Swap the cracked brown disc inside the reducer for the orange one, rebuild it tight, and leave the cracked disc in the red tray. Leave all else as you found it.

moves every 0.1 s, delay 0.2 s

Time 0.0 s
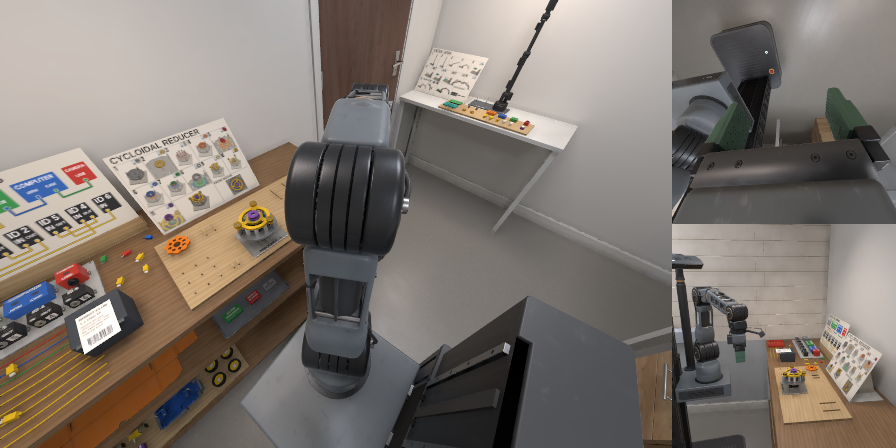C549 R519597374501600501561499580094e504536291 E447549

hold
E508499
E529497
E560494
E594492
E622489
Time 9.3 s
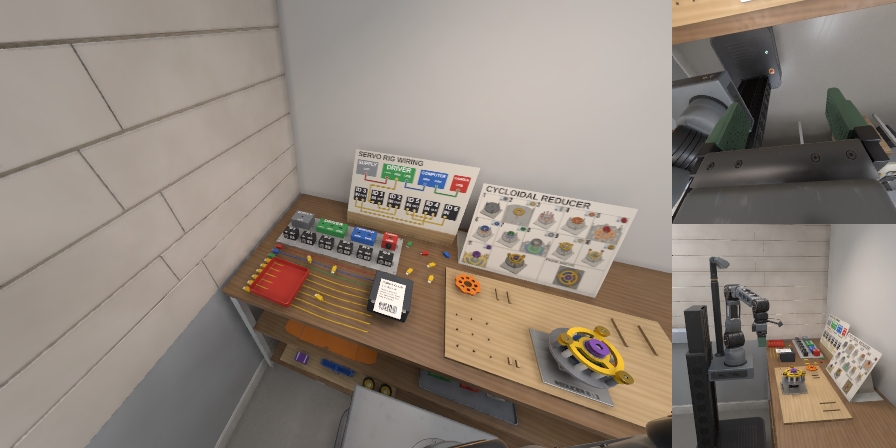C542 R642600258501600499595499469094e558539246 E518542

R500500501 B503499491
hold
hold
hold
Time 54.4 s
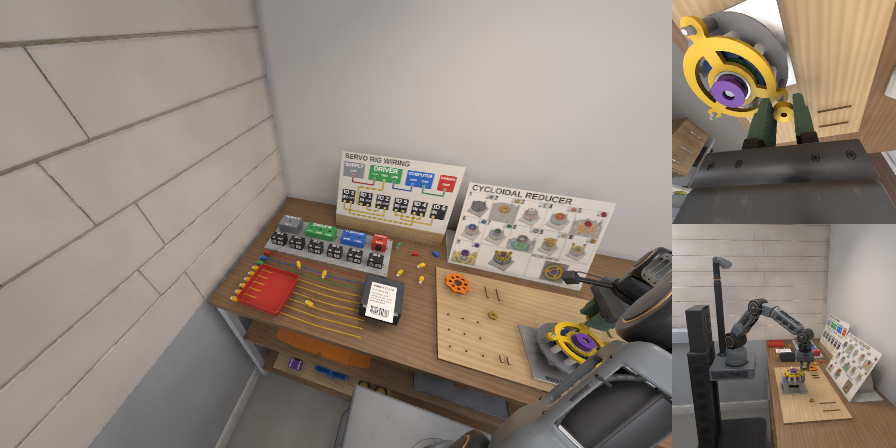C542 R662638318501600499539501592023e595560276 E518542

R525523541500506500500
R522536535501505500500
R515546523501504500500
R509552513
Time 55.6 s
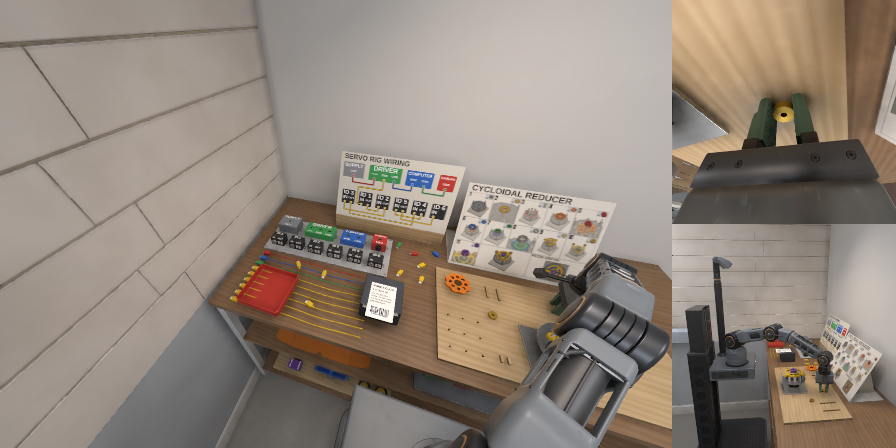C542 R675671339500600500548500588023e610595291 E518542

R500500500500500500510
R500500500500500500508
hold
hold
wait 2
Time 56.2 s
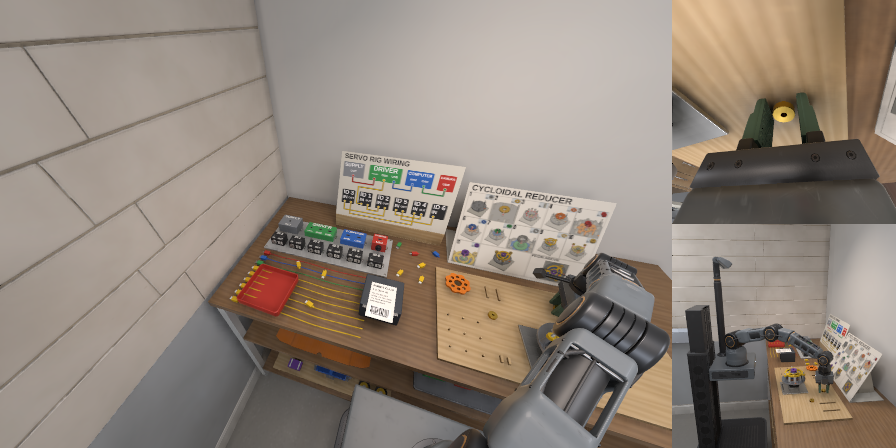C542 R675671339500600500548500588033e610595291 E518542

R500494500
R500484500
R499470499
R498458497
R494451492
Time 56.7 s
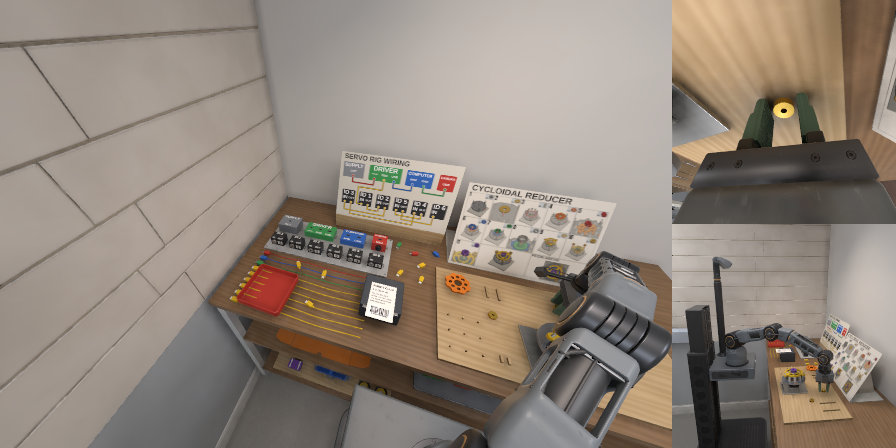C542 R675668339500600500548500588031e610593290 E518542

R489449485
R482453476500501500513
R476461467
R471472460
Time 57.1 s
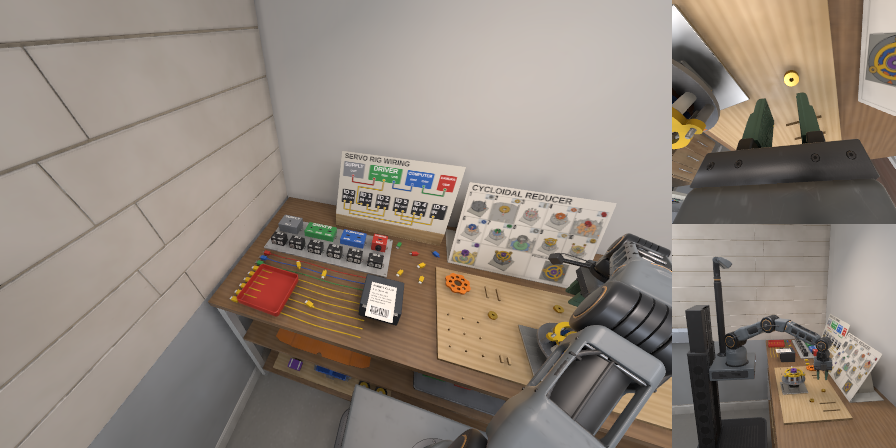C542 R672645334500600500548500588031e603574284 E518542

R467483455
R466492455
R468497457
R475504466
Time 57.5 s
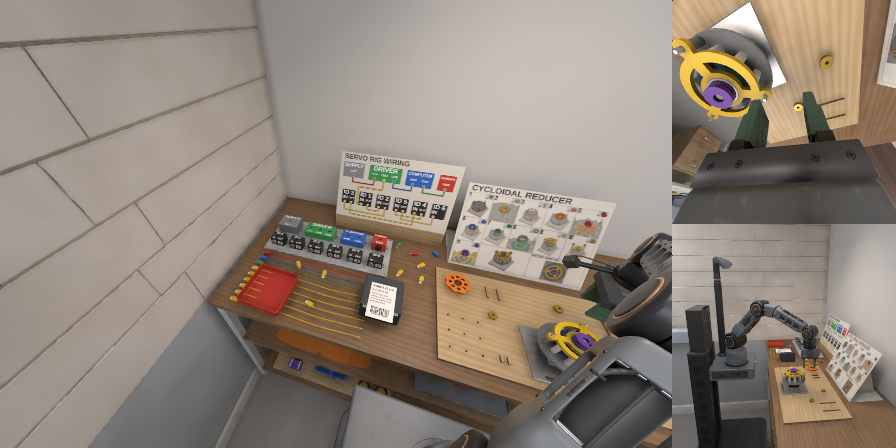C542 R660635319501600500549499587044e593558275 E518542

R485512479
R493514491
R498508497
hold
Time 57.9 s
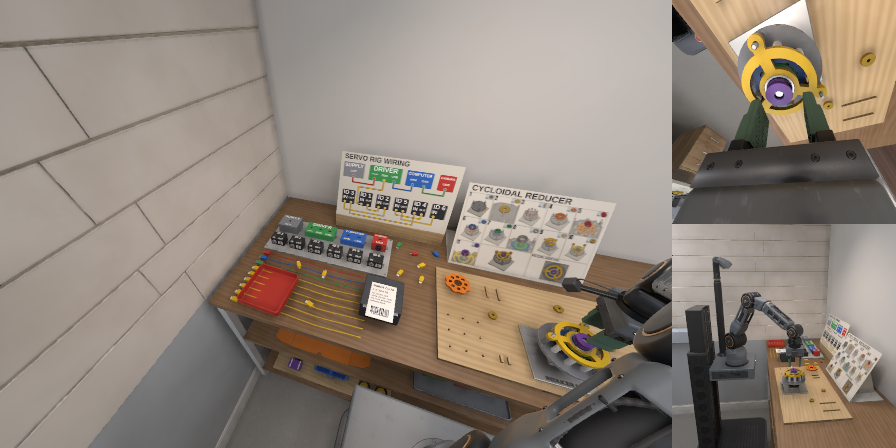C542 R649637305500600500549500587044e584549266 E518542

R500501500500501500500
R500501500
hold
hold
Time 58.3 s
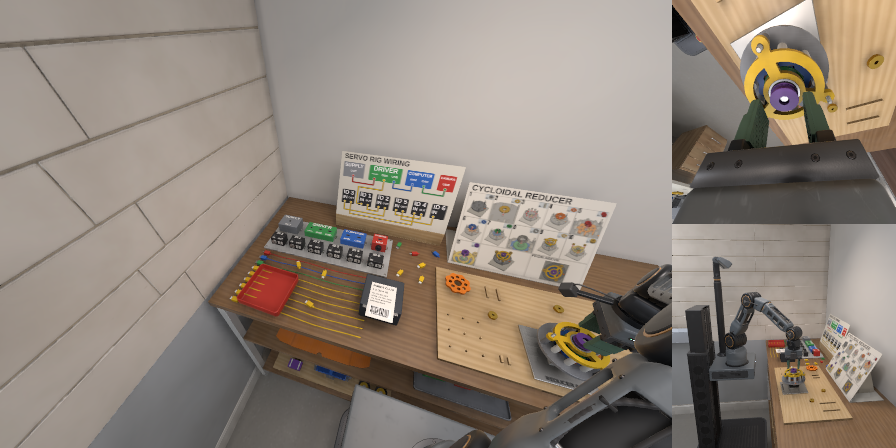C542 R649639304500600500550500587044e584549266 E518542

R500506501
R499512502
R499514501
R500512500
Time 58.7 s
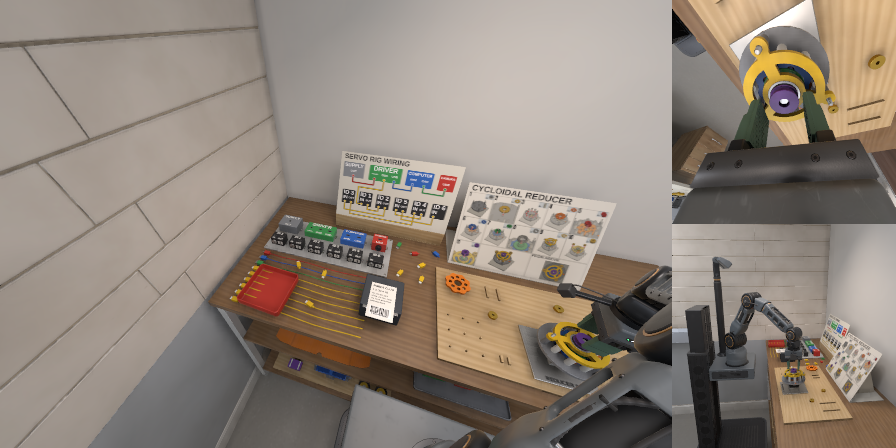C542 R649640305500600500550500587044e585549266 E518542

R500507500
hold
hold
R500500500500500500460
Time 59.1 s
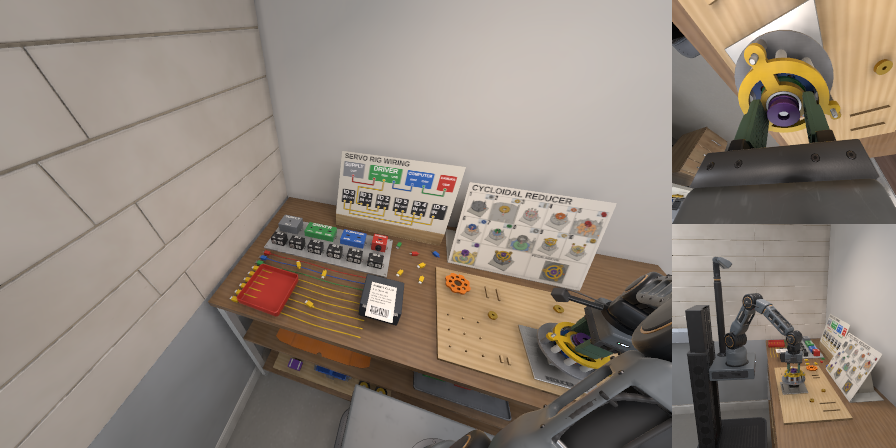C542 R649644305500600500550500587044e586551267 E518542

R500500500500500500460
R500500500500500500460
hold
R500500500500500500464
hold
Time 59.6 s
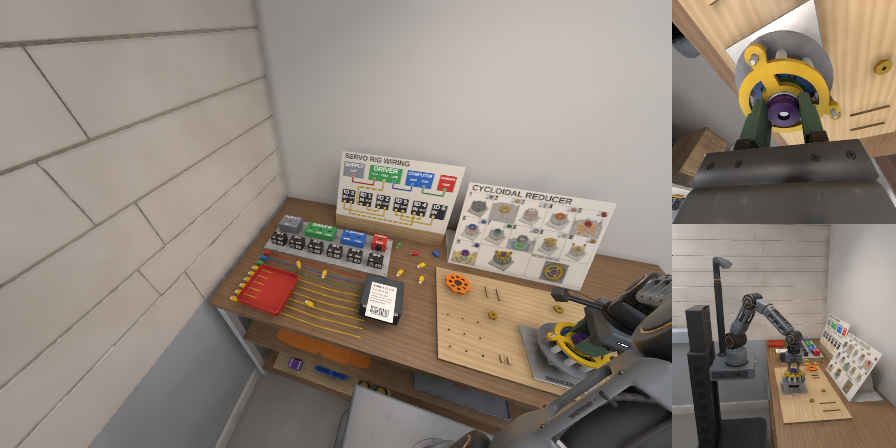C542 R649644305500600500550500587035e586551267 E518542

R500500500500499500500
R500500500500497500500
R500500500500496500500
R500500500500497500500
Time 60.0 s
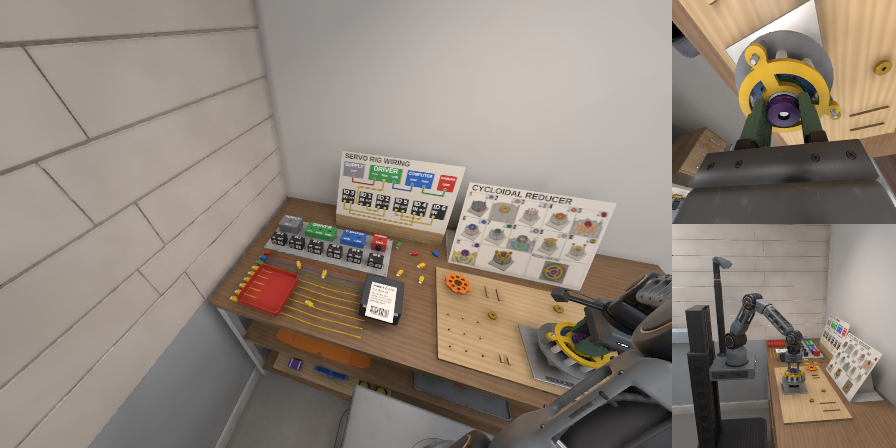C542 R649644305500600500549500587035e586551267 E518542

hold
hold
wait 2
R500491500
R500482500
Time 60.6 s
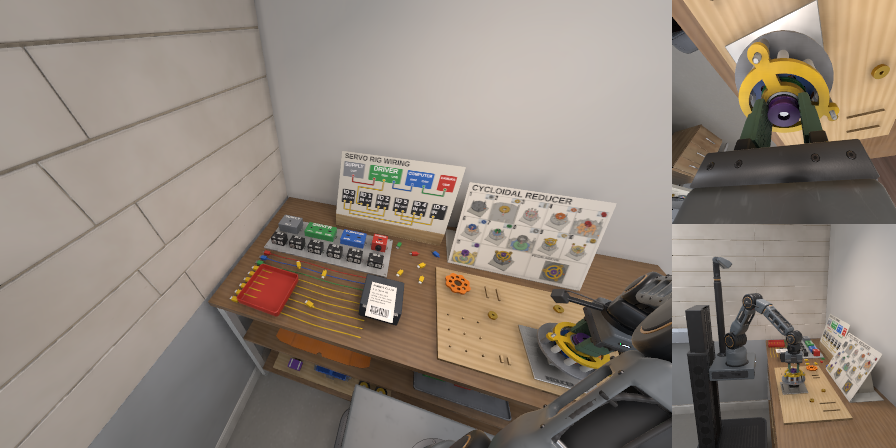C542 R649644305500600500546500589035e586551267 E518542

R500483500500502500500
R500489500500504500500
R500490500500504500500
R500487500
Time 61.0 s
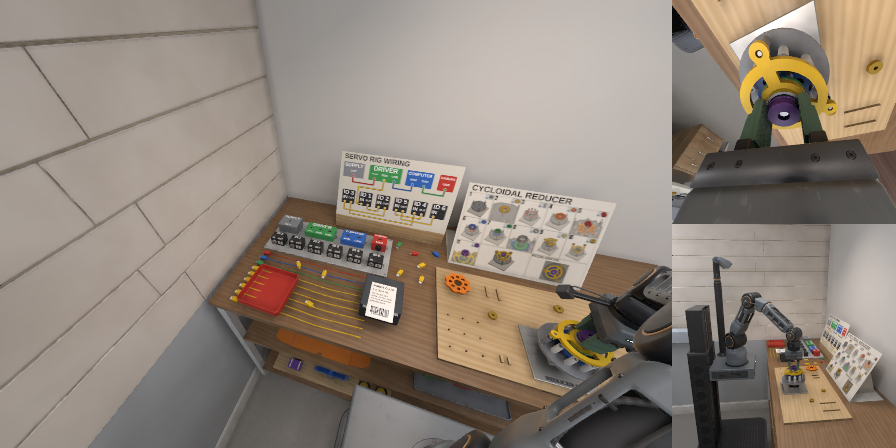C542 R649639305500600500547500588035e584549266 E518542

R500483500500500500500
R502480500
R509477495
R519476489
